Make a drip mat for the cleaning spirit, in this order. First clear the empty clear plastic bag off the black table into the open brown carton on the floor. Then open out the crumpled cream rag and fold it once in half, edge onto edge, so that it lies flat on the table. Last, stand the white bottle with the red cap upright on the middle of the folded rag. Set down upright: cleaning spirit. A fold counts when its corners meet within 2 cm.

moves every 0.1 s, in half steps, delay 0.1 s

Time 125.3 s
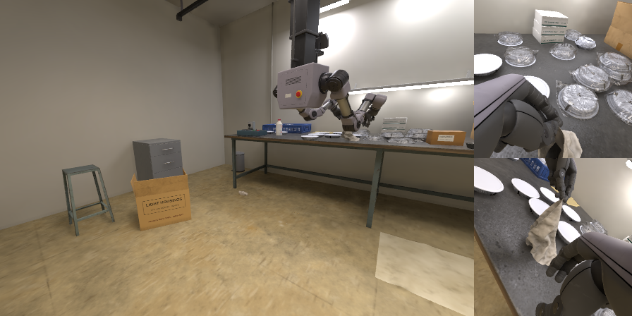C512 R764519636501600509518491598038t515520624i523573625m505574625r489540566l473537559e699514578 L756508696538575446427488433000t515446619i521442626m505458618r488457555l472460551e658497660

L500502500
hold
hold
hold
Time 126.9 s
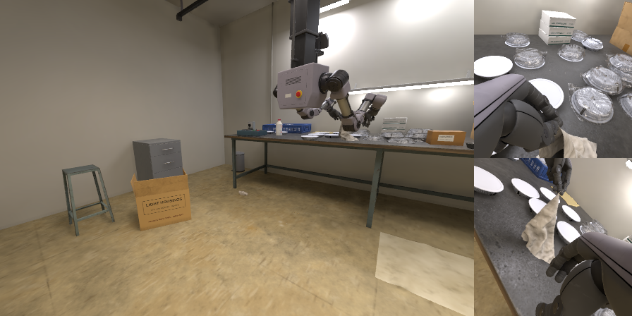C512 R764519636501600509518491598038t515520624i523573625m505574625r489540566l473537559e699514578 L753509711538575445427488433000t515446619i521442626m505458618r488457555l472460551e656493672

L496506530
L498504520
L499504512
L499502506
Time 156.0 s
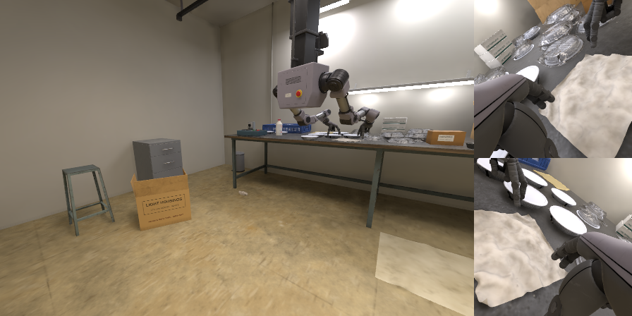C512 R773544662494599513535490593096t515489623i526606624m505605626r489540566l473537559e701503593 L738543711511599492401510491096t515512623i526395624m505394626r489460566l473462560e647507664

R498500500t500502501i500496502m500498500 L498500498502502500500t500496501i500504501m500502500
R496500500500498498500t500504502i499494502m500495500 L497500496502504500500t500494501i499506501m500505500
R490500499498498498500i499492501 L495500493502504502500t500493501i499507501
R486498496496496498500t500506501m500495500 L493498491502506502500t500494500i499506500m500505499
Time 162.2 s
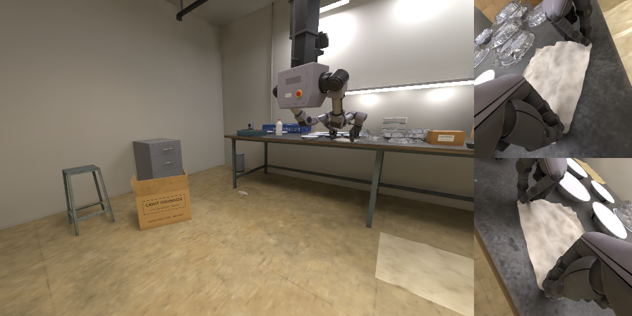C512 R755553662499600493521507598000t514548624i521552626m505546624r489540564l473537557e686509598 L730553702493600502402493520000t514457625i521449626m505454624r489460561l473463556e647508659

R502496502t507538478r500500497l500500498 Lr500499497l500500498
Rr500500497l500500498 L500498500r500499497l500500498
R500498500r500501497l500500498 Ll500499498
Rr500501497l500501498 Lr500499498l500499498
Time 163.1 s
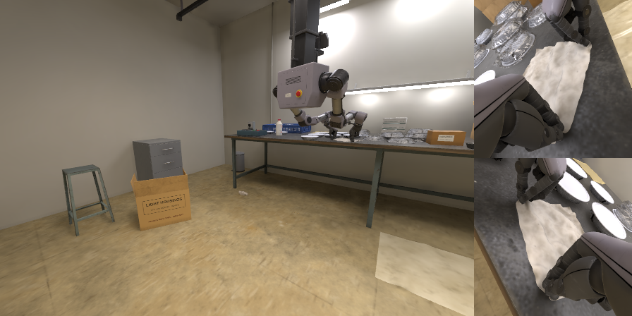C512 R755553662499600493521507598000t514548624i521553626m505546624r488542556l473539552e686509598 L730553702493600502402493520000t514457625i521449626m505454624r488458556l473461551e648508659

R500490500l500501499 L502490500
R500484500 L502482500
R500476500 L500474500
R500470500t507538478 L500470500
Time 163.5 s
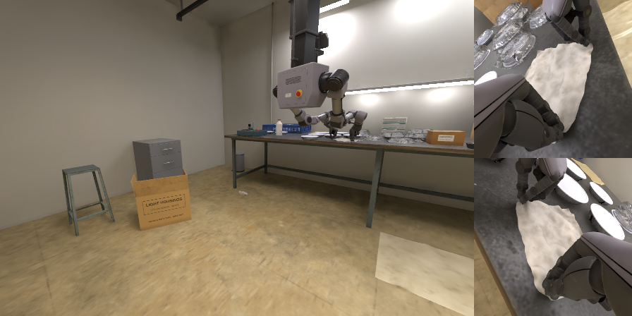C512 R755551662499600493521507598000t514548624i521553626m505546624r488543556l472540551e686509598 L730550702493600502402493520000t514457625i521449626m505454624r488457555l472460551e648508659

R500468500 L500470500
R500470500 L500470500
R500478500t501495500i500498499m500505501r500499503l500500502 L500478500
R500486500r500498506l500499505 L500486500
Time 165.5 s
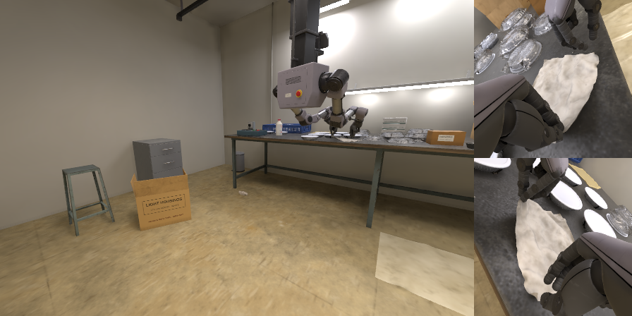C512 R755544662499600495521506598013t515533624i522561625m505561626r489540566l473538559e687509599 L730542702493600502402493519000t514457625i521449626m505454624r488457555l472460550e649507659

R500506498502500498500t500494500i500505500m500505500
R500508498t500498500i500502500m500502500
R500508498t500496500i500504500m500504500
R500508498t500494500i501506500m500506500
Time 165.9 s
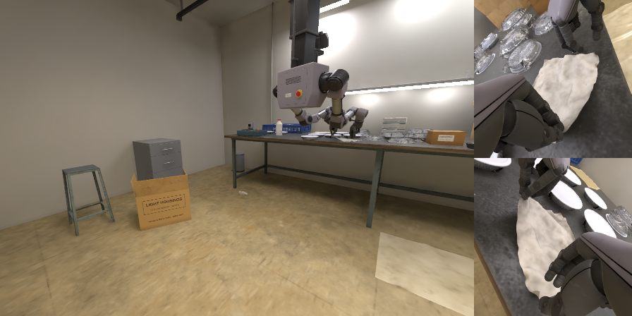C512 R755546661499600496521504598022t515528624i522565625m505565626r489540566l473538559e686510598 L730542702493600502402493519000t514457625i521449626m505454624r488457555l472460550e649507659

R500512498502502500500t500493500i501507500m500507500
R500518498
R500526500t500498500i500502500 L498500500
R500528500
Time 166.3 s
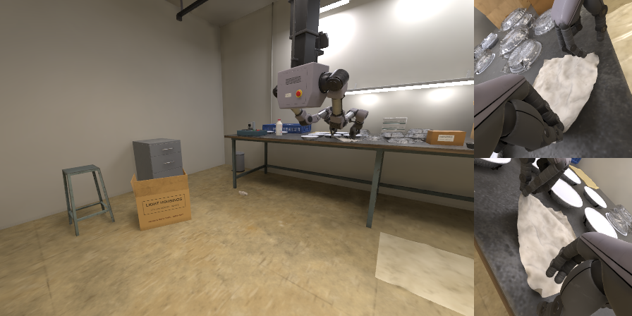C512 R755549661499600496522504598036t515521624i523573625m505572626r489540566l473538560e686511597 L730542702493600502402493519000t514457625i521449626m505454624r488457555l472460550e649507659

R500522500
R500514500
hold
hold
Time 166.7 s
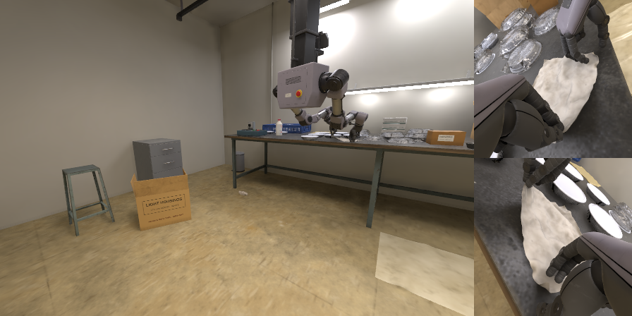C512 R755553661499600496522504598037t515521624i523573625m505573626r489540566l473538560e686511596 L730542702493600502402493519000t514457625i521449626m505454624r488457555l472460550e649507659

hold
hold
R496500501
R492500503
R492500503
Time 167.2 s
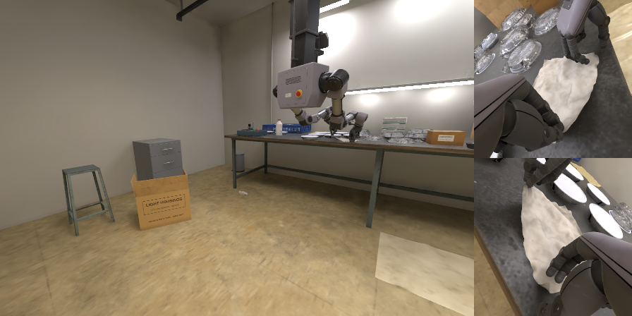C512 R755553661499600497522504598037t515521624i523573625m505573626r489540566l473538560e685511596 L730542702493600502402493519000t514457625i521449626m505454624r488457555l472460550e649507659

hold
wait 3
R500504498
hold
R500506500
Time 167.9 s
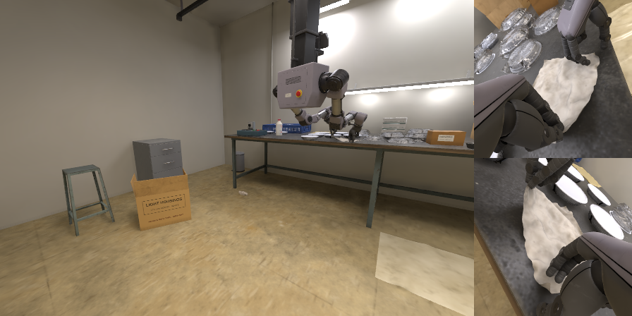C512 R754553662499600497522503598036t515521624i523572625m505572625r489540566l473538560e684511596 L730542702493600502402493519000t514457625i521449626m505454624r488457555l472460550e649507659

Rm500499500
R500506502t501508499i500496499m500496499r500500499l500500499
R501506504t501518496i499492498m500492497r500500497l500500497
R501504504t503529491i499486497m500487496
R501504504t502524491i499487497m500488496r500500497l500500498
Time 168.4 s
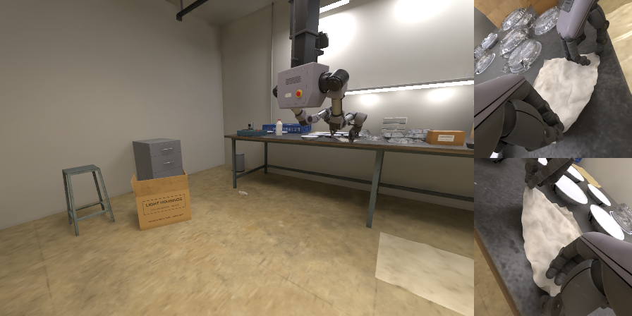C512 R754554663499600497521503598009t516539620i522564623m505563622r489540564l473538557e685511597 L730542702493600502402493519000t514457625i521449626m505454624r488457555l472460550e649507659

R501502506t503523490i499486496m500487496r500500497l500500498
R501500508i499488496m500490496r500500497l500500498
R501502508t502514494i499487496m500492498r500500497l500500498
R501504506t502515493i499485496m500492498r500501497l500501498
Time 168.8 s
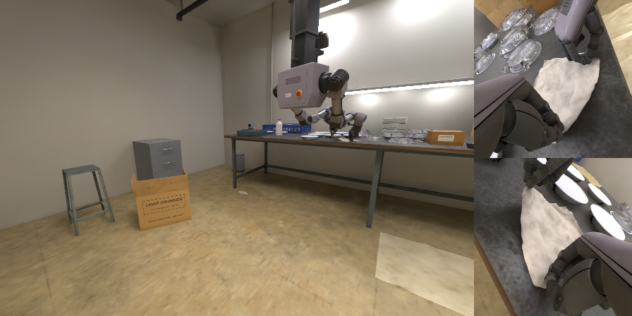C512 R755554664499600497522504598000t517550617i522559623m505554620r489540560l473538555e685510598 L730542702493600502402493519000t514457625i521449626m505454624r488457555l472460550e649507659

R501506504t502516492i499484495m500491497l500501498
R499506506t502518491i499483494m500490496r500501498l500501498
R499506506t503519490r500501498l500501498
R499506506t503520489i499483493m500490495
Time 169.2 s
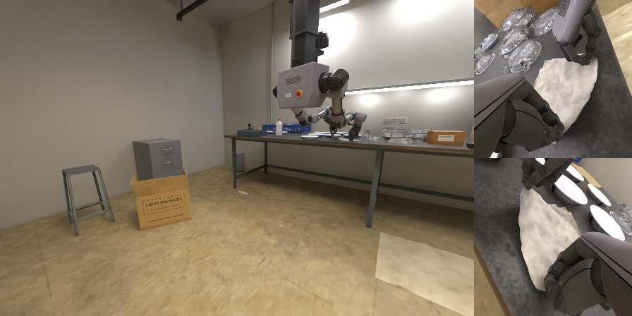C512 R755554665499600497522503598000t517549618i521557624m505552622r488542557l472539552e686509598 L730542702493600502402493520000t514457625i521449626m505454624r488457555l472460550e649507659

Rt503521489i499482493m500489495r500501499l500501499
R498504502
Rt503522488m500489494
R498506500t503523487i498481491m500488493
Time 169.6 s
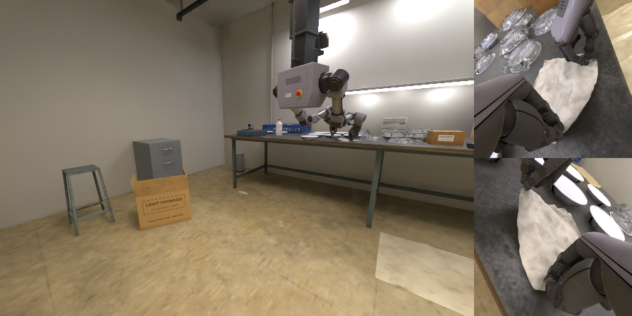C512 R755553666499600497522503598000t516549620i521557625m505551623r488543556l472540551e686509599 L730542702493600502402493519000t514457625i521449626m505454624r488457555l472460550e649507659

hold
Ri498480492
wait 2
Rt503524486i498480491m500488493
Rm500488493
hold
R498506500
R498504500
R498498500
R498492498
R498484498t503525486
R500478496i498479491m500488493
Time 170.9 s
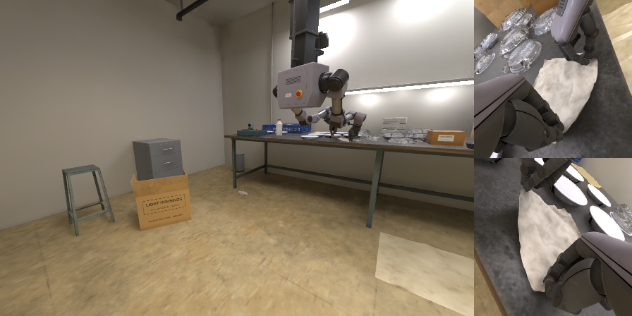C512 R755553665499600497522504598000t517549620i521557626m505550623r488543556l472540551e686509599 L730542702493600502402493519000t514457625i521449626m505454624r488457555l472460550e649507659

R500472496
R500470496t503525485i498478490m500487492
R500472496i498477490
R500476496
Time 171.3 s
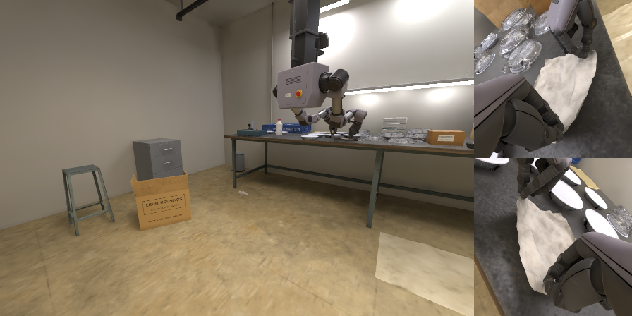C512 R755546664499600497522504598000t517549620i521558626m505550623r488543556l472540551e686508599 L730542702493600502402493519000t514457625i521449626m505454624r488457555l472460550e649507659

R500482496t503526485
R500486498
Rm500487492
hold
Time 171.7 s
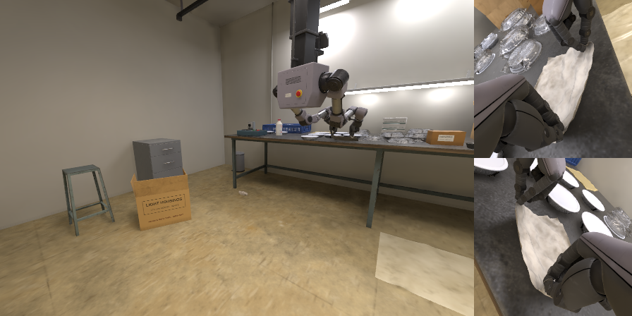C512 R755543664499600497522504598000t517550621i521558626m505550623r488543556l472540551e686508599 L730542702493600502402493519000t514457625i521449626m505454624r488457555l472460550e649507659

R500500500
hold
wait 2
R500494498500498500500 L500494498
R500486496502498500500 L500486498500500498500
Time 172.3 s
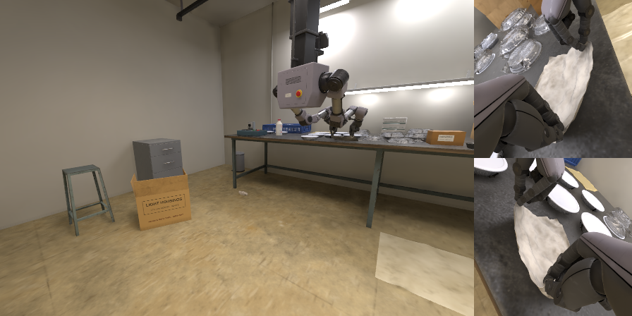C512 R755542664499600496521504598000t517550621i521558626m505549623r488543556l472540551e687508600 L730542702493600502402493519000t514457625i521449626m505454624r488457555l472460550e649507659

R503472494504498499500 L501474494499498496500
R503462490504498499500 L499464492497498494500
R503454488504498499500 L497454490497498492500
R505446489506496499500 L497448490499498492500
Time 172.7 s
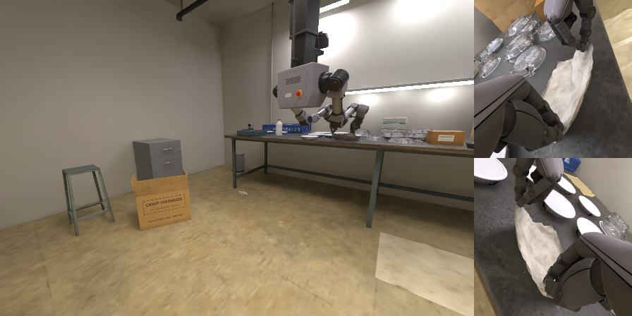C512 R755536662500600499520501598000t517550621i521558626m505549623r488543556l472540551e687508599 L730536700497600500402497519000t514457625i521449626m505454624r488457555l472460550e649507658

R503442488506496499500 L499444490499500492500
R501442488506498501500 L499444492497500492500
R499440492506498501500t503526484 L497442496497500492500
R497440494506500499500 L494442497499498494500
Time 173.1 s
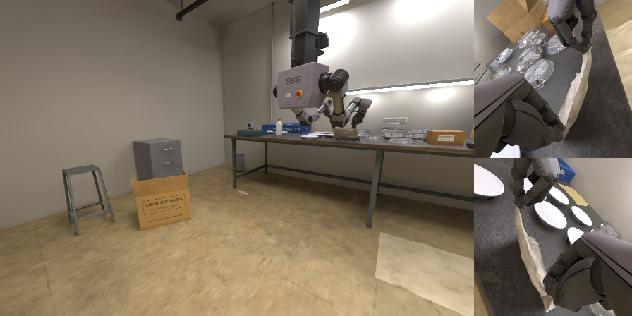C512 R756522660501600504517495598000t517549621i521558626m505549622r488543556l472540551e690507599 L730522698504600499402504518000t514457625i521449626m505454624r488457555l472460550e650507657

R497444496506500499500 L494442497499498494500
R497442496506500501500 L494442497499500494500
R497448496504500500500 L494448499499500496500
R496456498504500500500i498476489 L496456500499500496500
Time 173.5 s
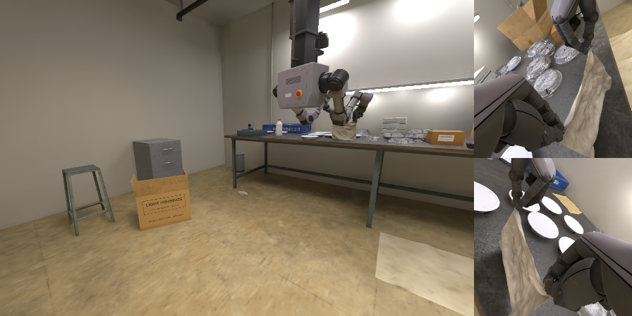C512 R755511659501600508518492598000t517550621i521559627m505548622r488543556l472540551e691505599 L729511698508600499402508517000t514457625i521449626m505454624r488457555l472460550e651505658

R496470498m500490494 L496470500
R498478498502500500500 L498480498
Rt503523486 L500490498
L500496500
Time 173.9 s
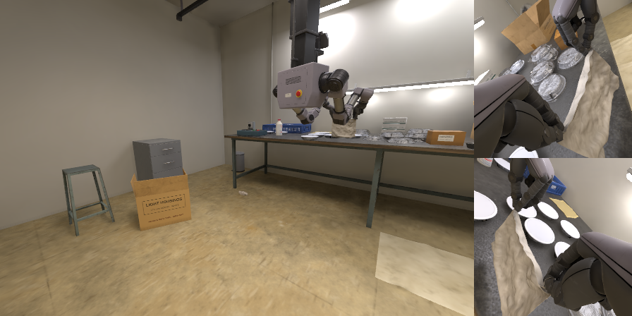C512 R755505659502599510518490598000t517552620i522560627m505546621r488543556l472540551e693503600 L728505697510600498402510517000t514457625i521449626m505454624r488457555l472460550e652503659

hold
hold
hold
hold
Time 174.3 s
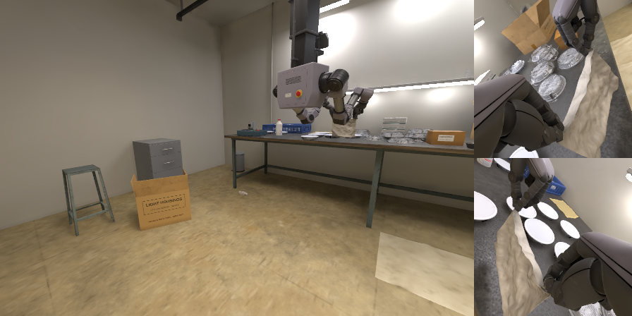C512 R755505659501599510518490598000t517552620i522560627m505546621r488543556l472540551e693503600 L728505697509600498402510517000t514457625i521449626m505454624r488457555l472460550e652503659

hold
hold
hold
hold
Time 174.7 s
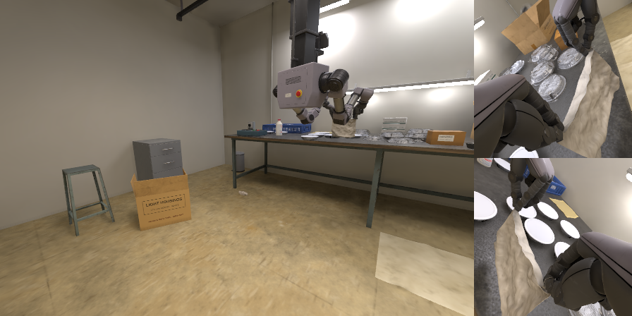C512 R755505659501599510518490598000t517552620i522560627m505546621r488543556l472540551e693503600 L728505697509600498402510517000t514457625i521449626m505454624r488457555l472460550e652503659

hold
hold
hold
hold
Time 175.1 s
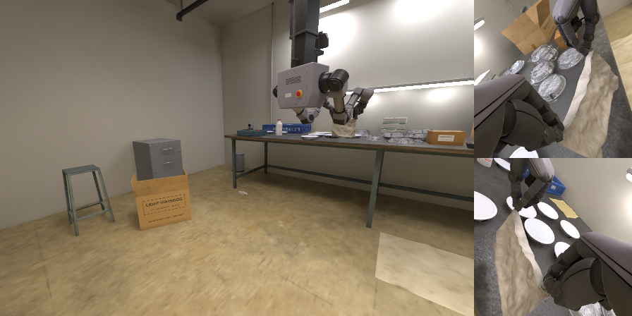C512 R755505659501599510518490598000t517552620i522560627m505546621r488543556l472540551e693503600 L728505697509600498402510517000t514457625i521449626m505454624r488457555l472460550e652503659

hold
hold
hold
hold
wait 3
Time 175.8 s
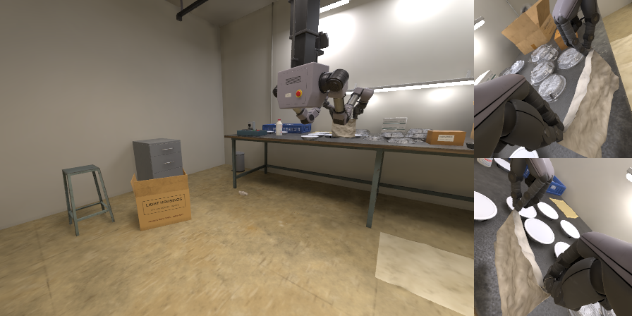C512 R755505659501599510518490598000t517552620i522560627m505546621r488543556l472540551e693503600 L728505697509600498402510517000t514457625i521449626m505454624r488457555l472460550e652503659

hold
hold
L500500500500500498500
hold
